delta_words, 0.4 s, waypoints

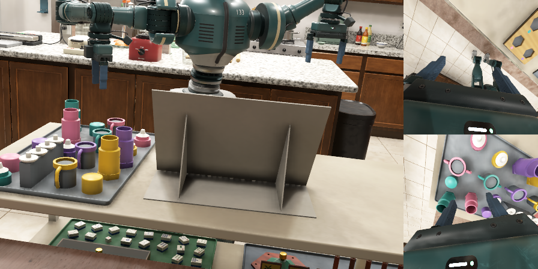R -294 292 1421, 0 100 1, 48 1 -88, 68. L 430 184 1576, 0 100 0, -96 0 -29, 110. Base. Camera 494, 2 29 96, 100 -8 0

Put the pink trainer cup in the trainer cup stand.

R left 80 down 29 near 16 cw 6 L right 0 B500500500
